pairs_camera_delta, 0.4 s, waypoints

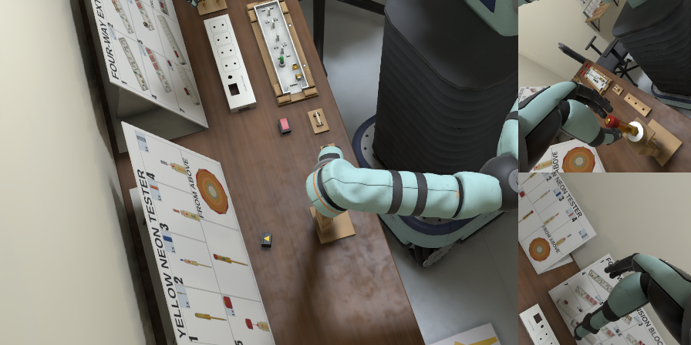R -74 -325 1510, 7 43 90, -82 53 -19, 81, tips 13 -10 103, 18 89 104, 3 90 105. L 131 11 1524, 6 43 90, 11 89 -44, 26, tips 12 -20 105, 20 -58 105, 5 -58 106. Base. Camera 2380, -7 -43 -90

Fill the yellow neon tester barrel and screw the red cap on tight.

R: position x=-1 y=+1 z=+0 | L: position x=+0 y=+2 z=-1 rotation rx=-1.0 ry=-7.0 rz=-14.8 grip=-1 thumb thumb_x=+0 thumb_y=+0 thumb_z=+0 index index_x=+0 index_y=+0 index_z=+0 middle middle_x=+0 middle_y=+1 middle_z=+0 | base forward=+0 left=+0 turn_left=+0.0
